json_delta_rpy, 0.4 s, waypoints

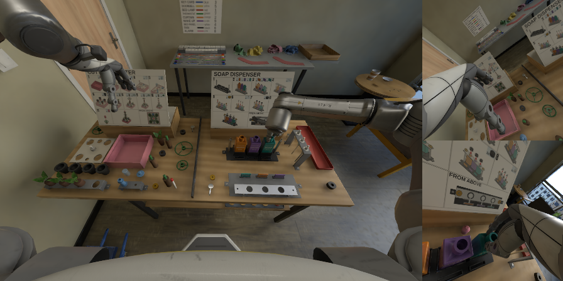R 609 -304 137, 2 -2 -100, 75 -66 3, 17, tips 16 32 134, 25 63 135, 6 67 135, -11 46 60. L 537 286 425, 0 0 -100, -100 0 0, 104, tips 9 10 133, 25 -112 135, 6 -113 135, -11 -113 131. Base. Head 0 50. Camera 131 2 687, 64 0 -77, 0 -100 0

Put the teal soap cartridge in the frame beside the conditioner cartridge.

{"right": {"position": {"x": -1.5, "y": -0.8, "z": -19.1}, "rotation": {"roll": 0.0, "pitch": 0.1, "yaw": 0.0}, "grip": 0.02, "thumb": {"thumb_x": 3.0, "thumb_y": 28.9, "thumb_z": -11.1}, "index": {"index_x": -2.7, "index_y": -13.8, "index_z": -5.6}, "middle": {"middle_x": 0.0, "middle_y": -14.5, "middle_z": -5.7}, "ring": {"ring_x": 0.0, "ring_y": -0.8, "ring_z": 0.6}}, "left": {"position": {"x": 0.0, "y": 0.2, "z": 0.2}}, "base": {"forward": 0.0, "left": -0.1, "turn_left": 0.0}, "head": {"pan": 0.1, "tilt": 0.0}}
